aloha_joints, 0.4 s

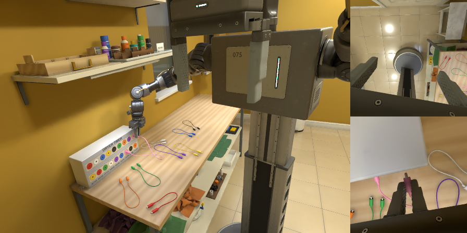R joints -47 58 39 88 -69 -29 135, 182 -721 137, 5 -19 -98, -97 -25 0, 11. L joints 139 -1 -133 66 -77 61 143, 574 128 641, 0 0 -100, 0 -100 0, 110. Torso joints 930. Base. Camera 819 290 717, -65 -66 -38, -69 72 -8
[2.420, -0.012, -2.326, 1.144, -1.349, 1.062, 2.501, 1.00, -0.823, 1.014, 0.689, 1.540, -1.199, -0.503, 2.365, 0.10, 0.930, 0.000, 0.000, 0.000]

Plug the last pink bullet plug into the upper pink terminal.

[2.419, -0.013, -2.328, 1.141, -1.349, 1.063, 2.500, 1.00, -0.816, 1.019, 0.685, 1.520, -1.187, -0.500, 2.347, 0.00, 0.930, 0.000, 0.000, 0.000]
